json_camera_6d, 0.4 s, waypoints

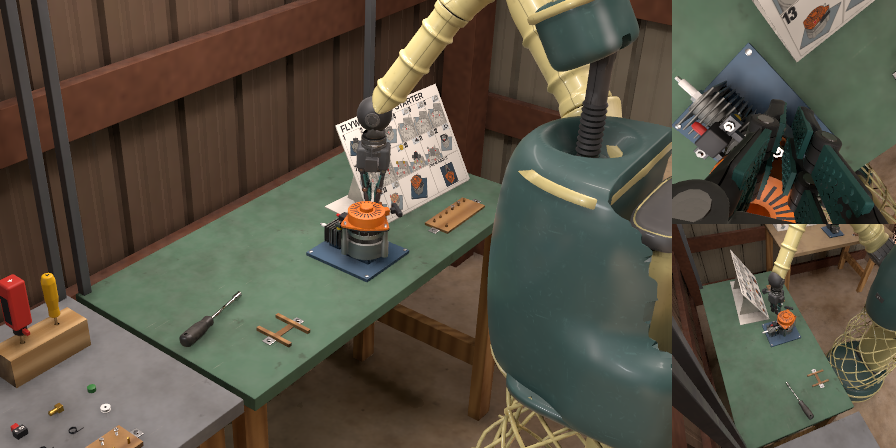R 95 -71 2397, 0 87 50, 99 8 -13, 9. Base. Camera 1279, 0 -86 -50
{"arm": {"position": [0.095, -0.071, 2.397], "rotation": [0.155, -0.495, 0.855, 0.988, 0.078, -0.134], "gripper": 0.009}, "base": [0.000, 0.000, 0.000]}

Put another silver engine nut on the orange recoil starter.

{"arm": {"position": [0.095, -0.073, 2.396], "rotation": [0.155, -0.496, 0.854, 0.988, 0.078, -0.134], "gripper": 0.025}, "base": [0.000, 0.000, 0.000]}
